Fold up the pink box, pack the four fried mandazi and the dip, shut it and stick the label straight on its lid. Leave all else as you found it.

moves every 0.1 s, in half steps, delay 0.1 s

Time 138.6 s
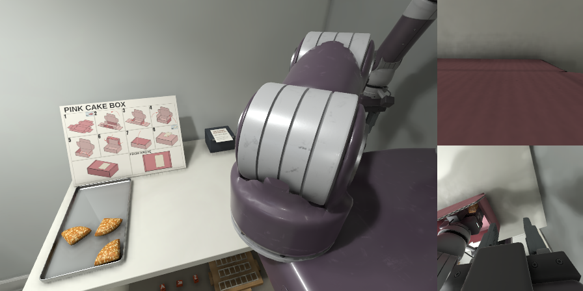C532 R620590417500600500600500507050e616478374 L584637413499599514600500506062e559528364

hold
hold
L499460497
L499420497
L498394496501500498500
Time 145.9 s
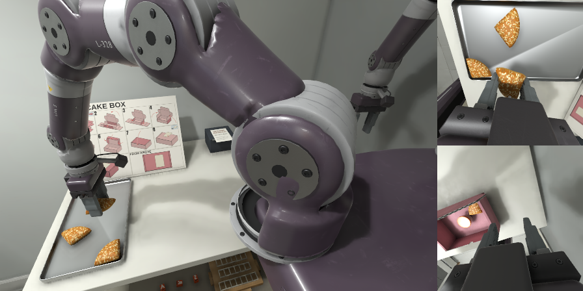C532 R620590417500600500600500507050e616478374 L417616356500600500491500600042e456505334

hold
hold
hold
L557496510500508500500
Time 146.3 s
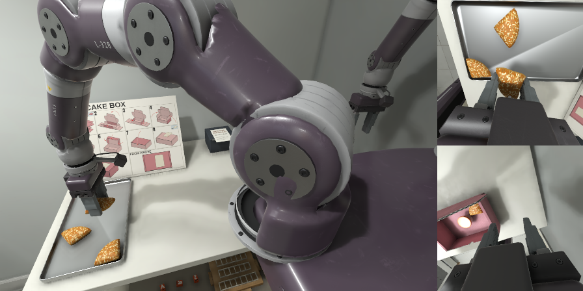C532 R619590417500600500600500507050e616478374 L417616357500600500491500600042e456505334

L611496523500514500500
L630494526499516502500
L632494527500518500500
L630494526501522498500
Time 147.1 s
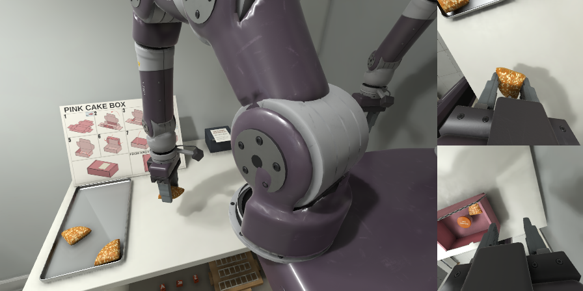C532 R619590417500600500600500507050e616478374 L468614368499600500520500598042e480492347

L632496527501534498500
L630496526501538498500
L628496527501538498500
L630498526501538498500
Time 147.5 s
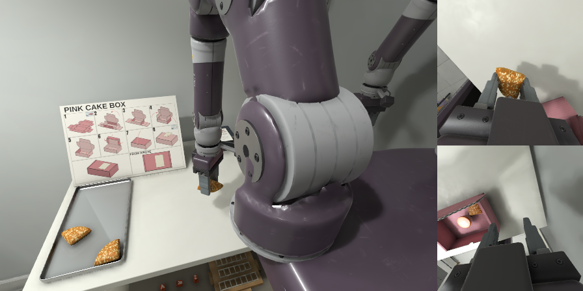C532 R620590417500600500600500507050e616478374 L496614374499600500546501589042e499489355

L630498526499538497500
L629496528499538497500
L628496527501536498500
L629496528501534498500
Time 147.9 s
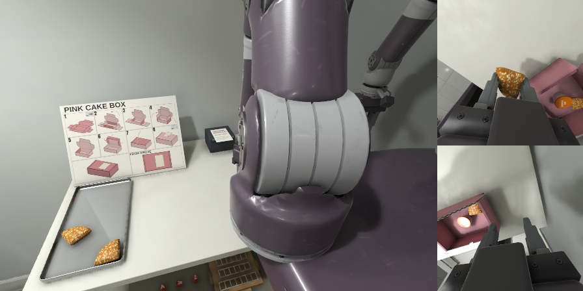C532 R620590417500600500600500507050e616478374 L524613381499600500569501572042e521489358

L631496529500532496500
L629496528500528496500
L628496527499524497500
L629496528501522498500
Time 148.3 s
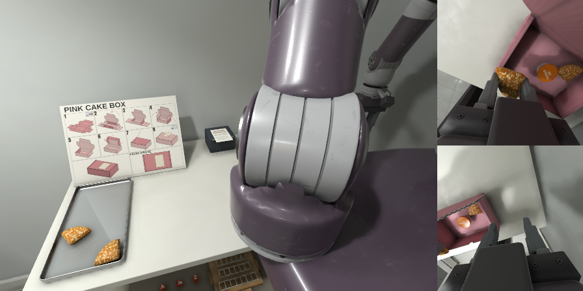C532 R620590417500600500600500507050e616478374 L553613387499600499584501555042e540492358

L631494529502522497500
L629494528499518497500
L620496524499514497500
L574498514
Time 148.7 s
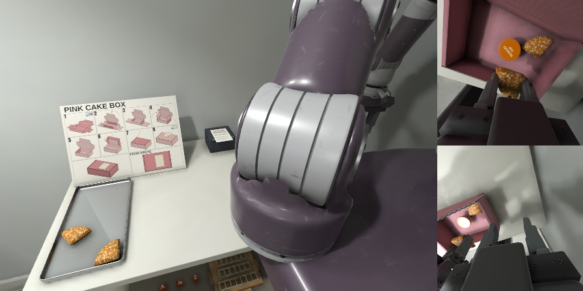C532 R620590417500600500600500507050e616478374 L581612393499600499591501542042e556499357

L526498504502504497500
hold
L498496499501500498500
hold
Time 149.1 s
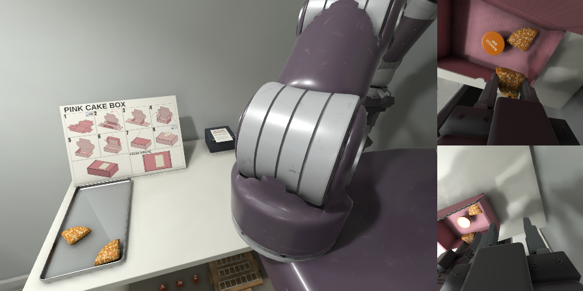C532 R620590417500600500600500507050e615478374 L587612394500600500592500540042e560502357

hold
hold
hold
hold
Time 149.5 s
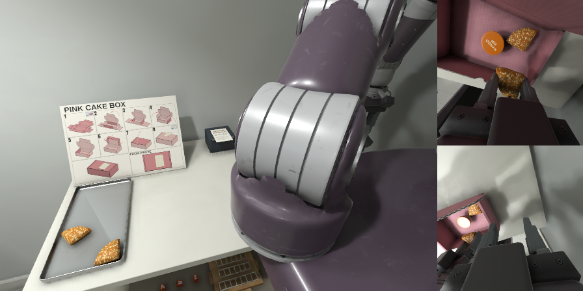C532 R620590417500600500600500507050e616478374 L588612395500600500592500540042e560502357

L498530496
L499562494
L500574493
L502572494
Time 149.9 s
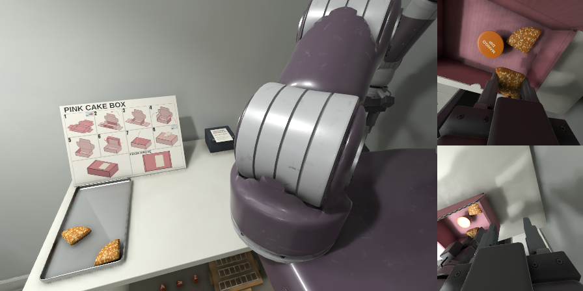C532 R620590417500600500600500507050e615478374 L587621394500600500592500540042e561508358

L500558496
L498544496
L498536496
L498530499500500500518
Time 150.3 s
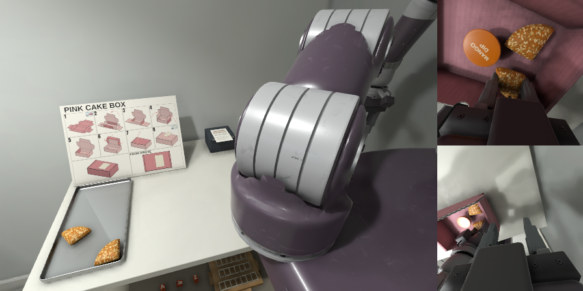C532 R620590417500600500600500507050e615478374 L588634394500600500592500540042e563519359

L498518499
hold
hold
hold
hold
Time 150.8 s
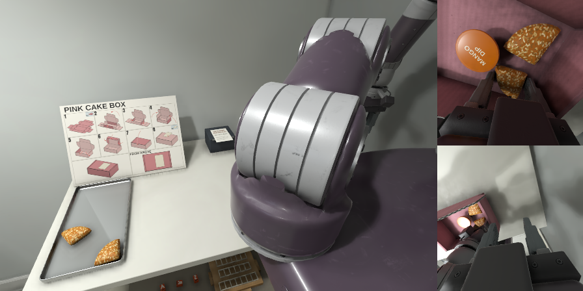C532 R620590417500600500600500507050e616478374 L588637394500600499592501540060e563524360

hold
hold
L498498496
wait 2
L498462496
L498424496
L498400496
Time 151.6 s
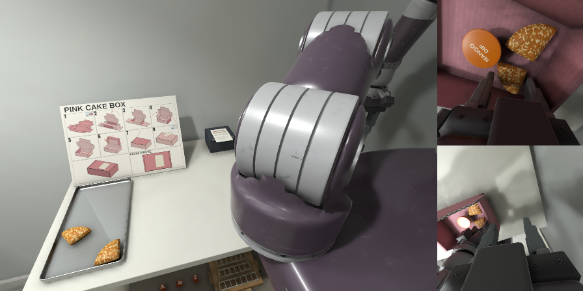C532 R620590417500600500600500507050e616478374 L587632394500600500592500540060e563520360

L490396496500498500500
L454426487500492500500
L411462476500484500503
L385486472500476500500
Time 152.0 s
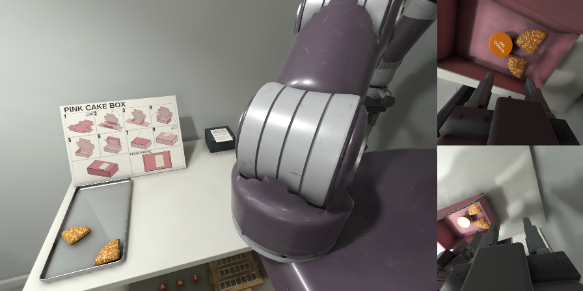C532 R620590417499600500600501507050e615478374 L581614392500600501590499544060e559502357

L376496471500472500504
L371498468500470500500
L374498467501468503505
L371498468501464503500
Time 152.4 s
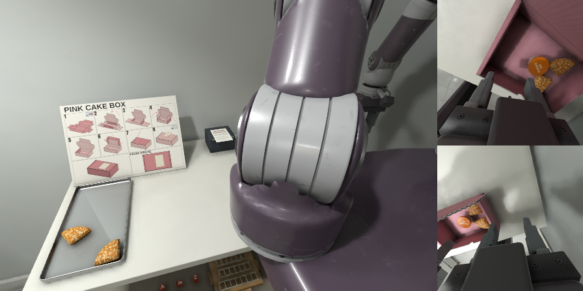C532 R620590417500600500600500507050e616478374 L554613386501600501579498562062e544493357

L373500469500462500500
L374500467500458500500
L374498467501456503500
L373498469501454503500
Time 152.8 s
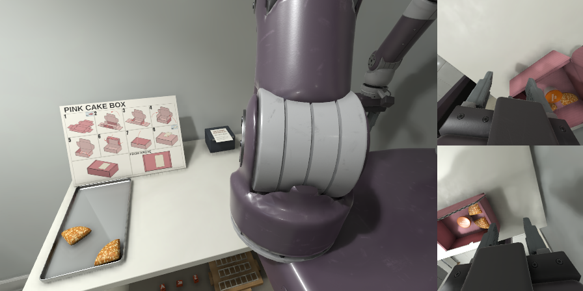C532 R620590417500600500600500507050e616478374 L527613380501600502557498582065e526489357

L371498468501452503503
L371498468501452503500
L371498468502452501505
L371498468502452501500
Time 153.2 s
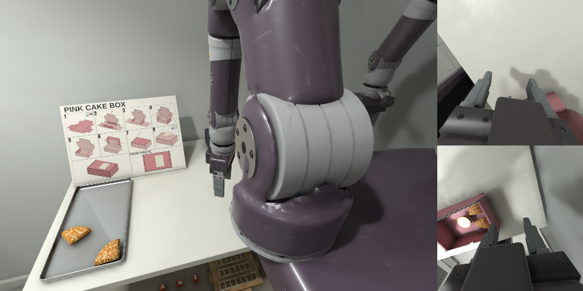C532 R620590417500600500600500507050e616478374 L499613373500600503525497597070e506488355

L371498468501452503500
L371500468501454503500
L371500468499456502500
L371498468499458502500
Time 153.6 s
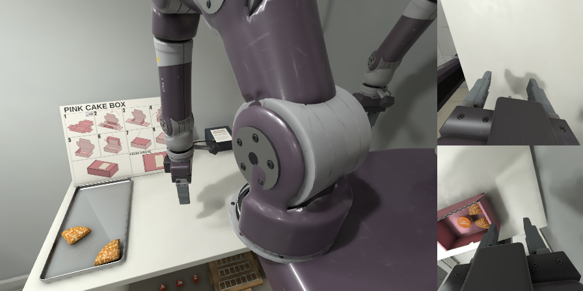C532 R620590417500600500600500507050e616478374 L471613367499600503490497599070e487489348

L373498469500462504503
L373498469500466504500
L374498467501468503500
L371498468501470503500
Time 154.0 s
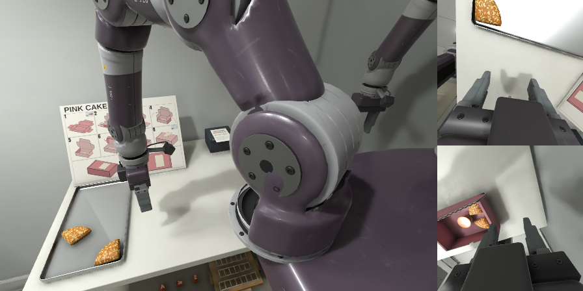C532 R619590417500600500600500507050e616478374 L444613361498600503463497593073e471492340

L371498468500472504500
L373496469500474504500
L373496469501476503504
L373498469501478503500
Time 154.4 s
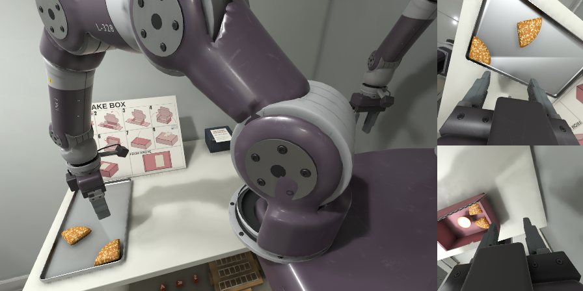C532 R619590417500600500600500507050e616478374 L416613354497600503444496583073e458500332

L382498470500482504500
L427498480500490504500
L475496491501496503500
hold
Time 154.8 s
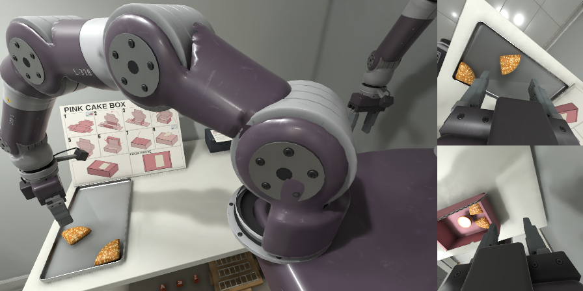C532 R619589417500600500600500507050e616478374 L396613350496600502436495577077e449511327

hold
L503498499
hold
hold
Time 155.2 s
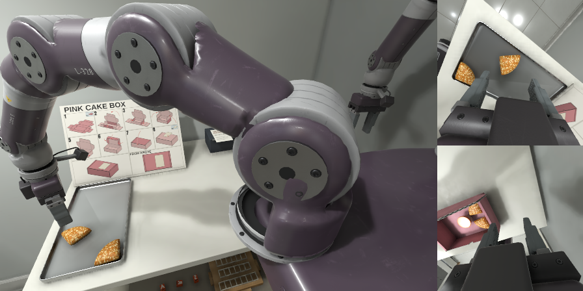C532 R619590417500600500600500507050e616478374 L396613350495600503436495576077e449511327

hold
hold
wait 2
L503498499
L504498500
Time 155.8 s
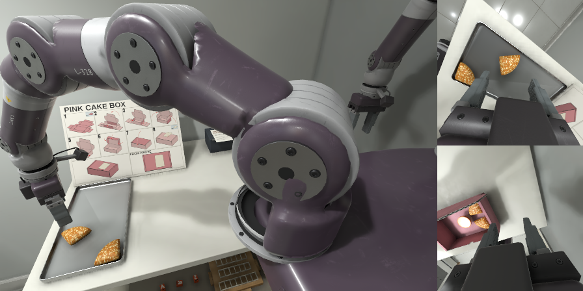C532 R619590417500600500600500507050e616478374 L396613350495600503436495576077e449511327

hold
hold
hold
L503540499498500499497
L503582499498500496500
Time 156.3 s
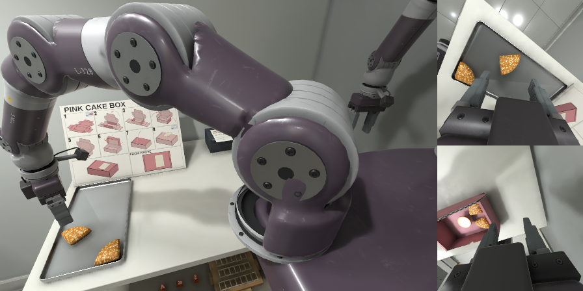C532 R619590417500600500600500507050e616478374 L396613350495600503436495576077e449511327

L500588500499500497497
L500572500
L503560499500500500497
L504550498
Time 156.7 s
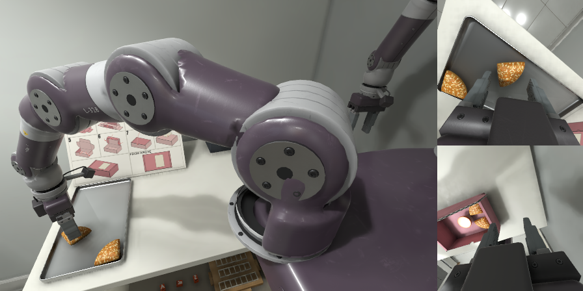C532 R619589417500600500600500507050e616478374 L396630350498600501436498577071e447528328

L502530497501500503497e496526502
hold
L503498499502500501497
hold
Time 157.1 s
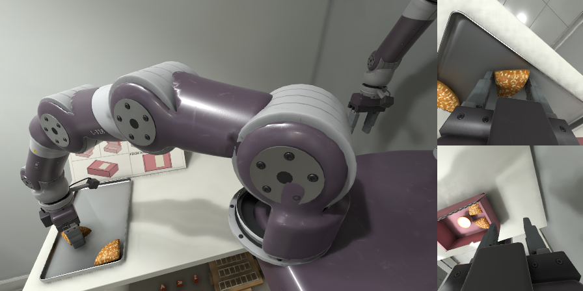C532 R619590417500600500600500507050e616478373 L397638350497600501436498576065e447535328

L503498499500500500497
hold
L501496498500500500497
hold
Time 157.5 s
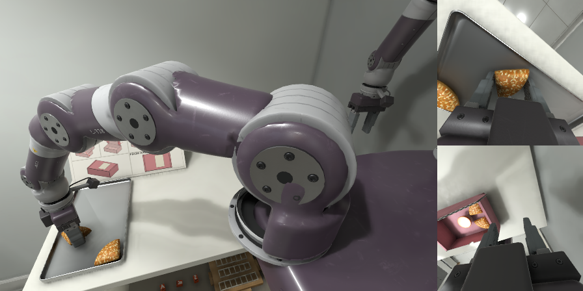C532 R619589417500600500600500507050e616478373 L397638350497600501436497577059e447535328

L501498498500500500497
L503498499
L503498499500500500497
hold
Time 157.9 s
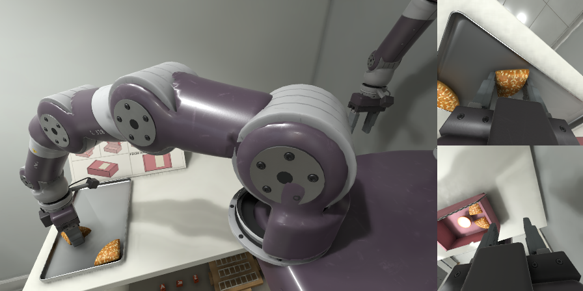C532 R619589417500600500600500507050e616478373 L397638350498600501436498577053e447535328

L501496498499500502497
hold
L504498498500500500497
L504498498
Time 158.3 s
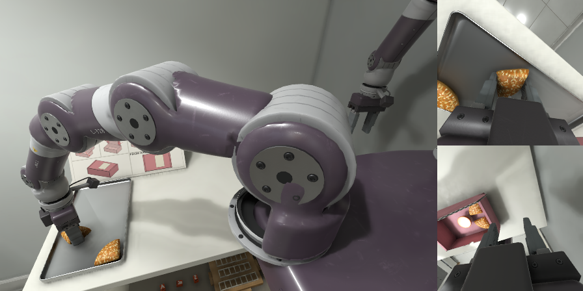C532 R619590417500600500600500507050e616478373 L396638350497600501436498576047e447535328

hold
L501490498
L501460498
L503426499
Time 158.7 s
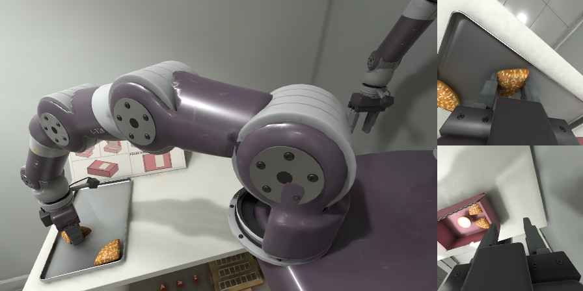C532 R619590417500600500600500507050e616478373 L397637350497600501436498576045e447534328

L504400498502500501500
L504392498
L504428498
L503476499500500500500
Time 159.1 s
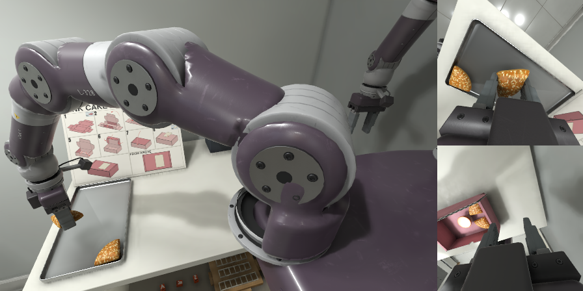C532 R619590417500600500600500507050e616478373 L396618350496600502436496577045e448515328

hold
hold
hold
hold
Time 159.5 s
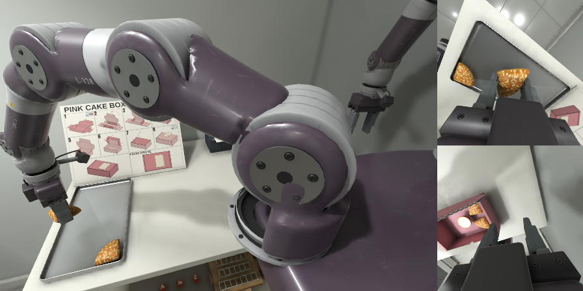C532 R619590417500600500600500507050e616478373 L396615350496600502436496577045e448513328

L504496498
L504496498
hold
hold
L552496514499510502500
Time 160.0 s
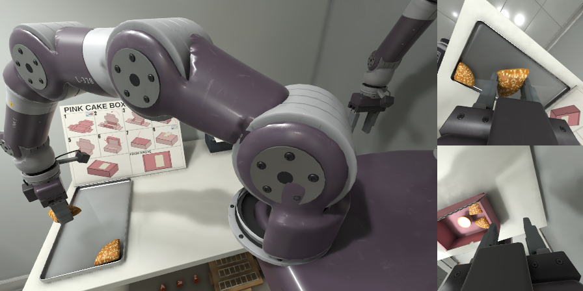C532 R619590417500600500600500507050e616478373 L397615350496600502436496577045e448513327

L604494531499520502500
L623492538498524503500
L623492538499526502500
L625494539497528501500
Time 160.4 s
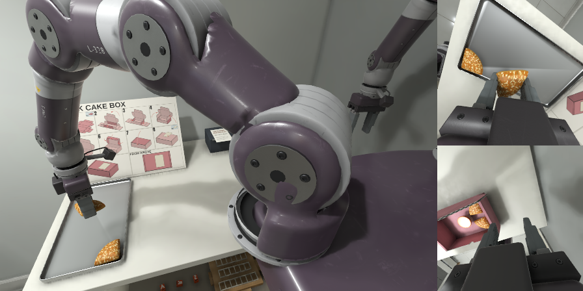C532 R619590417500600500600500507050e616478373 L414615356494600501445496584045e456503333

L621496537497530501500
L621496537498534499500
L621496537500536500500
L621496537499536502500
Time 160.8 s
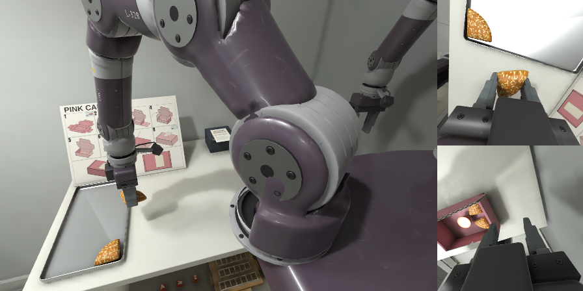C532 R619590417500600500600500507050e616478373 L440614364493600501466497594045e469495342

L623496538499538502500
L623496538500542500500
L621496537500542500500
L621496537499544502500
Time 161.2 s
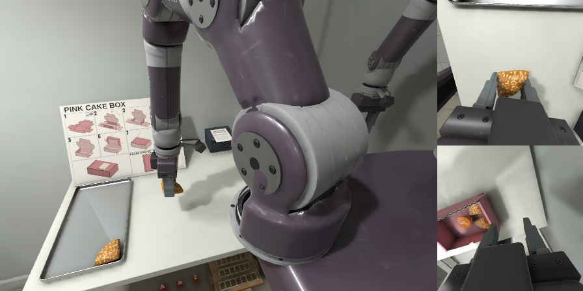C532 R620590417500600500600500507050e616478373 L466613373492600502495497600045e485491350

L620496539499544502500
L620496539500544500500
L621498537500546500500
L623498538500546500500
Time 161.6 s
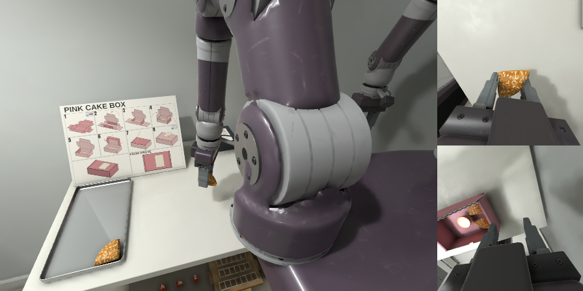C532 R620590417500600500600500507050e616478373 L492612382490599504527499596045e504490355

L620496539502544501500
L620496539502544501500
L621496537500542500500
L620496539500538500500
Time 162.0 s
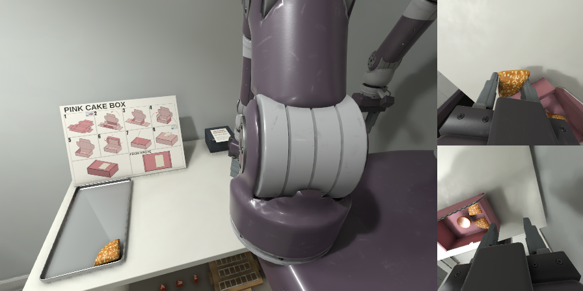C532 R620590417500600500600500507050e616478373 L519612391490599507558500581045e523491358

L619496540503538499500
L620496539503536499500
L614496537502532501500
L571496522501520498500
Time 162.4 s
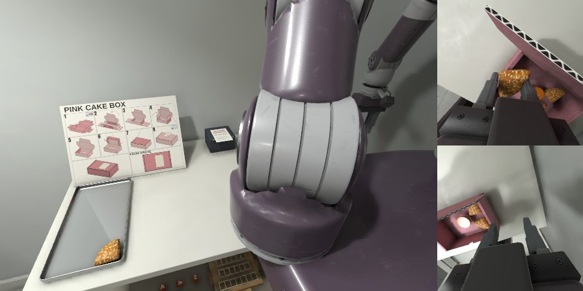C532 R620590417500600500600500507050e616478373 L545611400491599510578501562045e539494359

L523498505
hold
L497498498
hold
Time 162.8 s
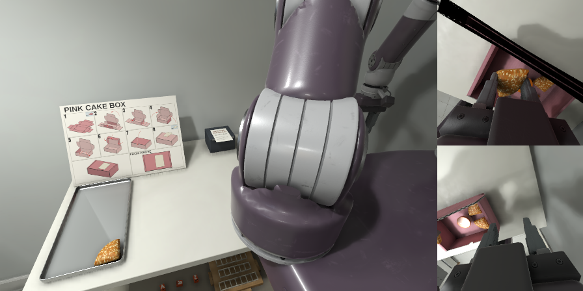C532 R620590417500600500600500507050e615478373 L554611403492599511583500555045e544496360

hold
hold
L497500498
L496500500
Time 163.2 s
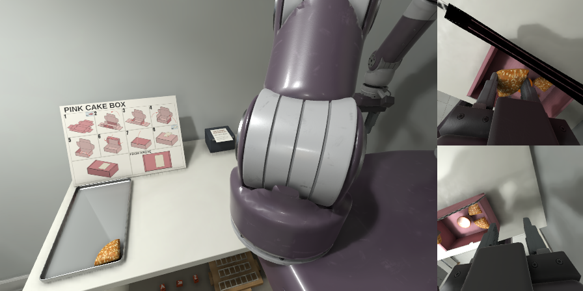C532 R620590417500600500600500507050e616478373 L555611403493599511584500555045e544496360

hold
hold
hold
L499530497
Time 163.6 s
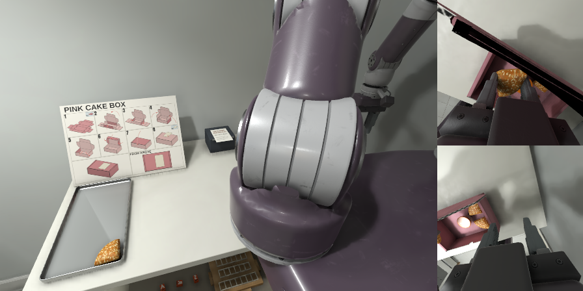C532 R620590417500600500600500507050e615478373 L554612403493599511584500555045e544496360

L500562500500498500500
L501574503
L501572503502498501500
L498560499
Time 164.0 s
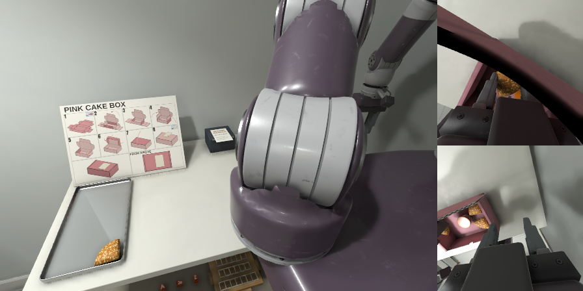C532 R620590417500600500600500507050e616478373 L554625403492599511583501556045e545505363

L499544497
L499536497
L499530497501500498519
L498516499
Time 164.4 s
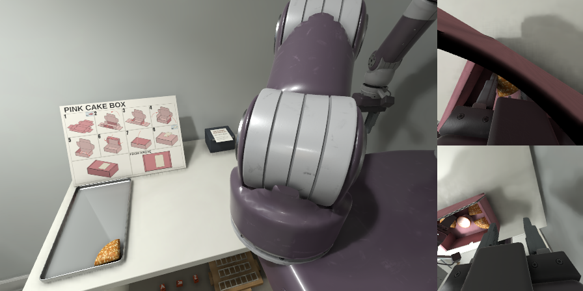C532 R620590417500600500600500507050e615478373 L554635404492599511583501556047e546516365

hold
hold
L499498497
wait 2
L498462496
